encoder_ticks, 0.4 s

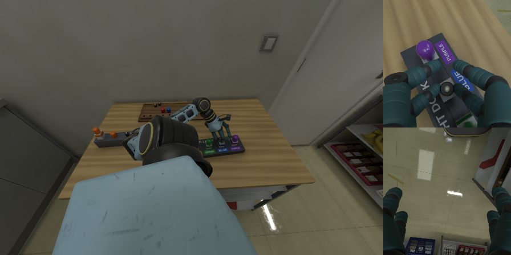R joints 128 50 -117 116 -67 83 149, 411 -181 273, 0 0 -100, 0 100 0, 112, tips 19 -66 131, 19 66 131, -19 66 131, -19 -66 131. L joints -36 33 46 118 80 -79 36, 352 424 99, 51 -39 -77, -61 -80 0, 14, tips 19 15 131, 19 -15 131, -19 -16 131, -19 16 131. Torso joints 718. Base. Head 74 47. Camera 74 77 618, 18 65 -73, 96 -27 0
3510,2614,716,3368,1288,2996,3745,112,19,-66,131,19,66,131,-19,66,131,-19,-66,131,1636,2421,2568,3386,2963,1151,2463,14,19,15,131,19,-15,131,-19,-16,131,-19,16,131,718,0,0,2048,2892,2586

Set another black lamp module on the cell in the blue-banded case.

3510,2614,716,3368,1288,2996,3745,112,19,-66,131,19,66,131,-19,66,131,-19,-66,131,1636,2413,2553,3373,2954,1164,2446,14,19,15,131,19,-16,131,-19,-7,128,-19,7,128,718,0,0,2048,2890,2585
